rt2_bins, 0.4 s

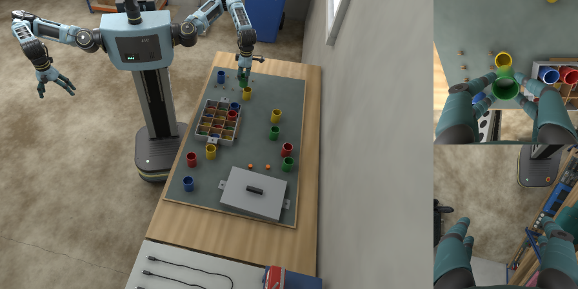R 296 -370 232, 0 0 -100, 0 100 0, 112, tips 19 -66 131, 19 66 131, -19 66 131, -19 -66 131. L 212 500 163, 0 1 -100, 93 -36 -1, 26, tips 19 20 130, 19 -22 130, -19 -20 131, -19 20 130. Base. Camera 1359 204 1135, -60 8 -80, 13 99 1

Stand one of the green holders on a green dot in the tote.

0 128 128 128 128 128 128 0 128 128 128 128 128 128 128 128 128 128 128 128 174 69 124 128 128 128 229 128 128 128 128 128 128 128 128 128 128 128 128 128 128 128
